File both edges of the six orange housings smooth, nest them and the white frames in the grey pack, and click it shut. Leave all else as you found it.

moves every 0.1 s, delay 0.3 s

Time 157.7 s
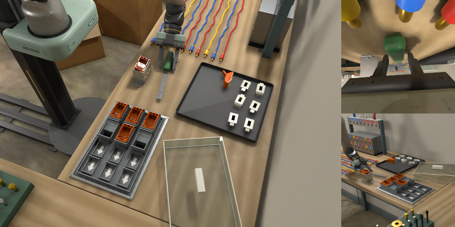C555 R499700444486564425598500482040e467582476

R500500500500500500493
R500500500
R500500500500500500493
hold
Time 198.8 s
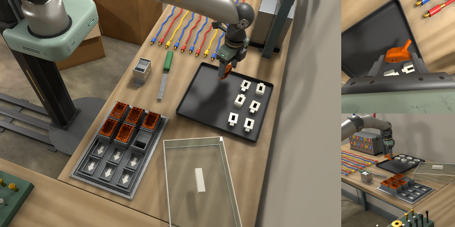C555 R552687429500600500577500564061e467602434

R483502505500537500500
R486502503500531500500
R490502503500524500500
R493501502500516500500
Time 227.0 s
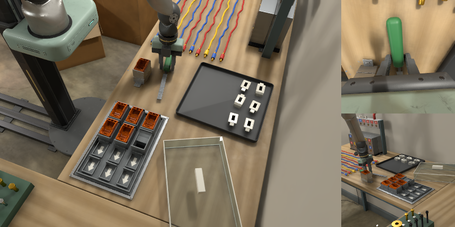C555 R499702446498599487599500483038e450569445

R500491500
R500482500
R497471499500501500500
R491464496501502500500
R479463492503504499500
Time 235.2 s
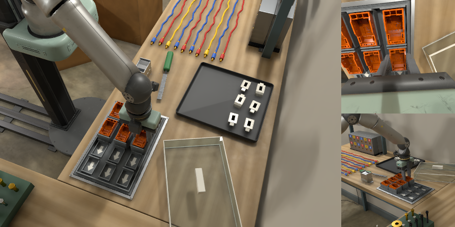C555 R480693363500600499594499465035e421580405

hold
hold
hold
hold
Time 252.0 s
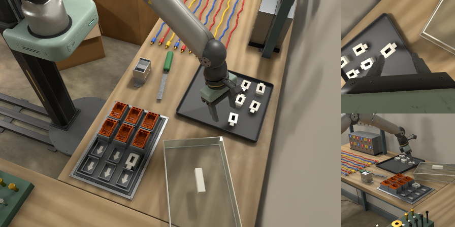C555 R549687384530594483425512435066e462591436

R530508514493489498500
R519504509496493498500
R510502504498497499500
hold
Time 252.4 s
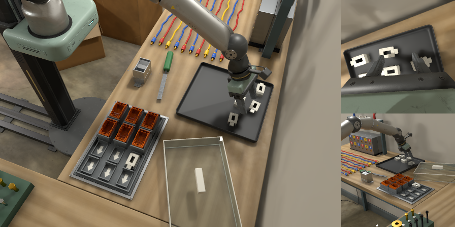C555 R571691395538590478445503416066e471606442

hold
R499499500
hold
R500501500
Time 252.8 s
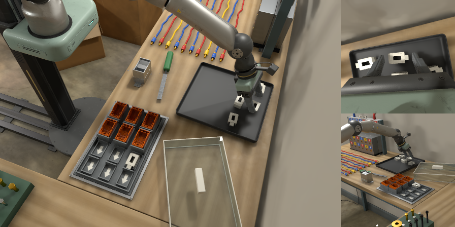C555 R576693397541588477451500413066e474611443

R499506500
R499512501500500499500
R499514501
R500513501
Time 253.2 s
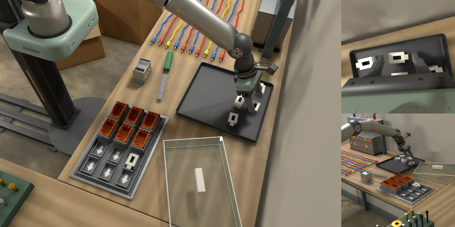C555 R576693397541588477451500413066e474611443

R500508500
hold
hold
hold
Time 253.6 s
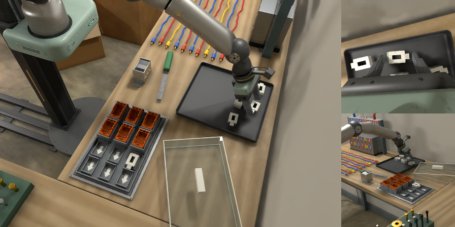C555 R576699398541588477451500413066e474613443

R500500500500500500484
hold
hold
hold
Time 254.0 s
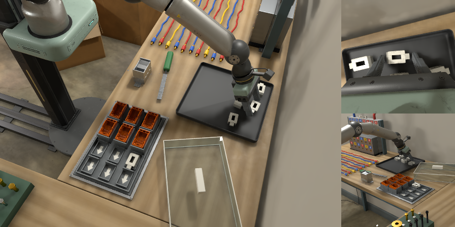C555 R576699398541588477451500413066e474613443

R500498500
R500490500500500500495
R497482501500501500500
R485479502501505501500
R471480504501510501500
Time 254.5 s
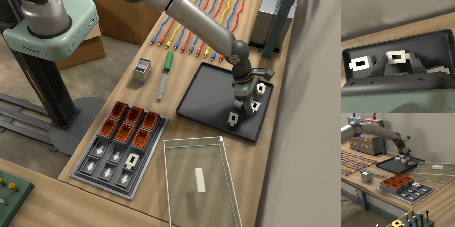C555 R576699398541588477451500413054e474613443

R454489506501516501500
R441499507501520502500
R435504507500522502500
R433504508500523501500
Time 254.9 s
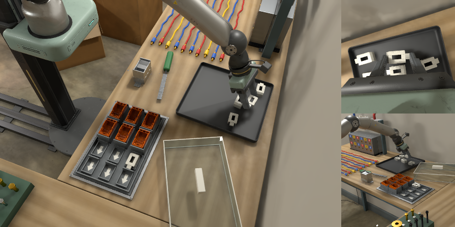C555 R569690399539588474444501417053e471600446

R438503508499521500500
R446503506499518500500
R461503504499514501500
R475502503499509501500
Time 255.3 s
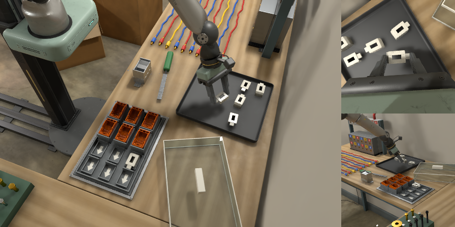C555 R542691402528589464421501439053e465582461

R488501501
R497501500500501500500
hold
hold
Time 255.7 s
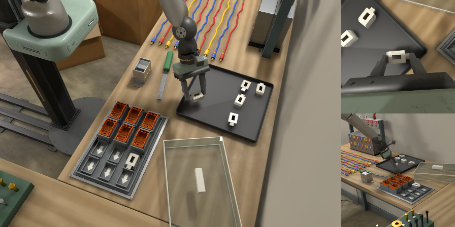C555 R523692404520588458409500458053e463576472

R500507500
R500514500
R500517500
R500515501499501500500
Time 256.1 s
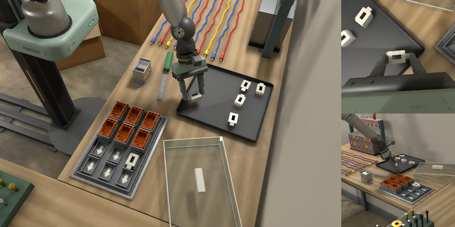C555 R523692404520588458409500458053e463577472

R500509501
R501503500500500500500
hold
hold
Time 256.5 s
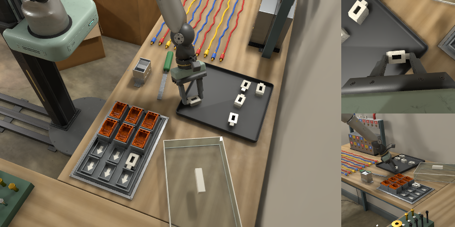C555 R522698404519588457409500459053e466581472

R500501501500500500510
hold
R500500500
hold
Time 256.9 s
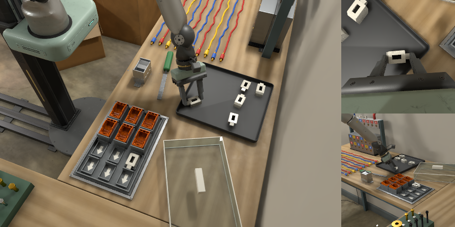C555 R523699404520588457409500459053e466581472

R500498500
R500491500
R500484500501501500500
R500482500504508498500
R500483500507516496476
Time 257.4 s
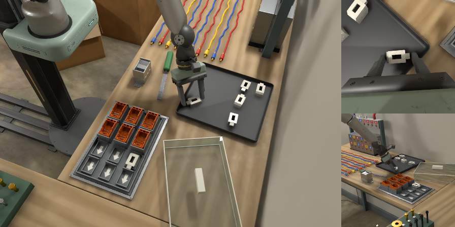C555 R523699404520588457409500458063e466581472

R500491500511524494500
R501499500515531492500
R501504500516535492500
R501504501515536494500
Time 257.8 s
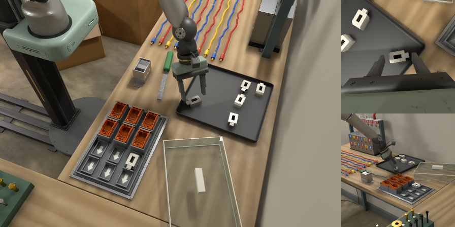C555 R523691404516591461403507475041e463577470

R502503501515536496500
R501503500514537497500
R501503500513537498500
R501503502512535499500
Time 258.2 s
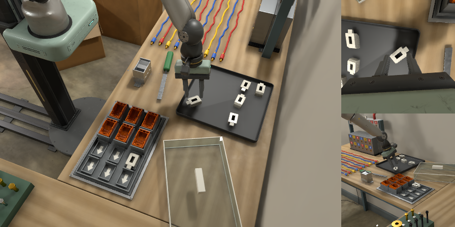C555 R523692404510596475404516524039e464579466

R500503500510530501500
R501502500508525502500
R501501501505518501500
R500500501503511500500
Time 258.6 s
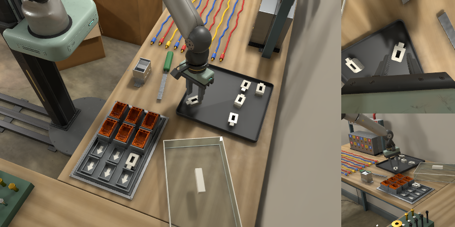C555 R524693404503600491433509574039e468585463

R500500500502505500500
hold
hold
hold
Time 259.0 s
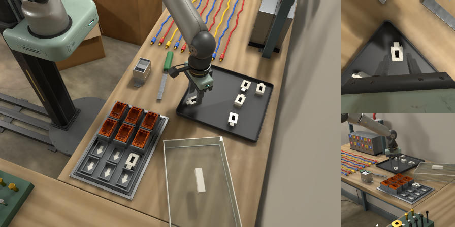C555 R524694405500600500457500590039e469588460

R501505499499501500500
R501510499
R501512499500501500500
R501510499
